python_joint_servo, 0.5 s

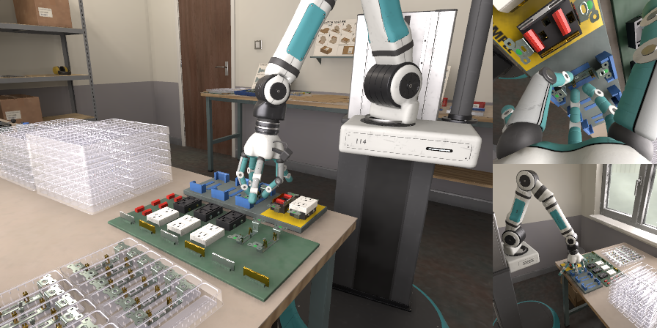R joints 42 16 135 6 21 44, 363 -261 784, 13 -7 -99, -3 -100 7, 23, tips 0 -18 147, 111 -36 129, 13 18 147, -10 15 147, -117 -38 125. Torso joints 573. Base. Camera 1071 61 1103, -85 -43 -30, -45 89 0
arm.servo_j([0.735, 0.280, 2.359, 0.099, 0.363, 0.767])
arm.gripper.move(0.023)
arm.move_thumb(0.000, -0.018, 0.147)
arm.move_index(0.111, -0.036, 0.129)
arm.move_middle(0.013, 0.018, 0.147)
arm.move_ring(-0.010, 0.015, 0.147)
arm.move_little(-0.117, -0.038, 0.125)
torso.move(0.573)
base.move(0.000, 0.000, 0.000)

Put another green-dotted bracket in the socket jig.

arm.servo_j([0.619, 0.284, 2.234, -0.007, 0.544, 0.924])
arm.move_index(0.111, -0.037, 0.129)
arm.move_middle(0.012, 0.018, 0.146)
arm.move_ring(-0.011, 0.015, 0.147)
arm.move_little(-0.119, -0.039, 0.122)
